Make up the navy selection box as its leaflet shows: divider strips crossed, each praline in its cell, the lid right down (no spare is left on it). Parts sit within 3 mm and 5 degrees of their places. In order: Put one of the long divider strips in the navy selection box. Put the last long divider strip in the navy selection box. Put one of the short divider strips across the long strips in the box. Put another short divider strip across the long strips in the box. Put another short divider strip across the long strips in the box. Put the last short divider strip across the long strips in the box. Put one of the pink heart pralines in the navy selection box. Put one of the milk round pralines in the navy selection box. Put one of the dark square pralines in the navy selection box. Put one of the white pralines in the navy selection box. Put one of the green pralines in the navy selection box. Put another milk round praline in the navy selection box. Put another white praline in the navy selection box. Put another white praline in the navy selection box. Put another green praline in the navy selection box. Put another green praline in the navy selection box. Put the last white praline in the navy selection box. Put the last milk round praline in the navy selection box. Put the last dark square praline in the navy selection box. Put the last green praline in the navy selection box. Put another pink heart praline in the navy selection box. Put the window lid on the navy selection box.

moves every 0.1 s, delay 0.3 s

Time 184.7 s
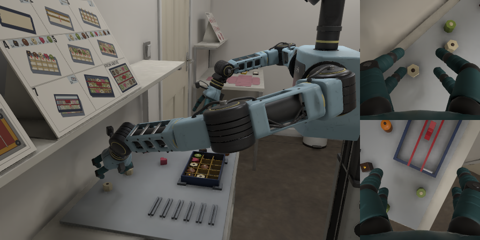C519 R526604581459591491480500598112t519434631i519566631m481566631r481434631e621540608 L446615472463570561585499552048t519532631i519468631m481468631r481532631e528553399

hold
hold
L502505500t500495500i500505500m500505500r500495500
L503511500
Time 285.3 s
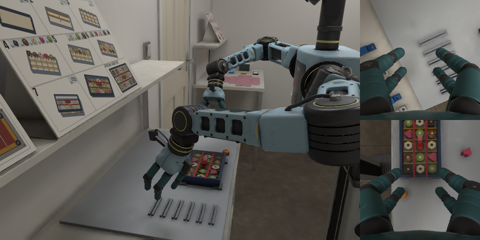C519 R532595533488584447403501524055t519464631i519535631m481535631r481464631e600534606 L491604429467591526562499579048t519532631i519468631m481468631r481532631e563540362

hold
hold
hold
hold
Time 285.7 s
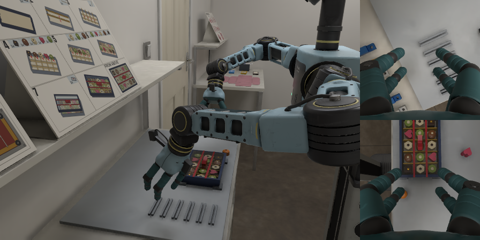C519 R532596533488584447403501524055t519464631i519535631m481535631r481464631e600534606 L491604429467591526562499579048t519532631i519468631m481468631r481532631e563540362

hold
hold
hold
hold
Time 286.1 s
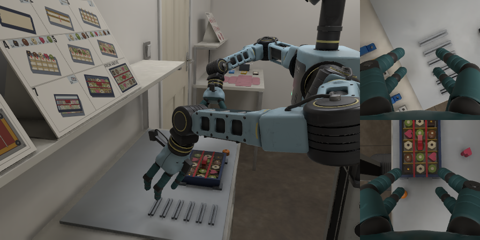C519 R532596533488584447403501524055t519464631i519535631m481535631r481464631e600534606 L491604429467591526562499579048t519532631i519468631m481468631r481532631e563540362

done
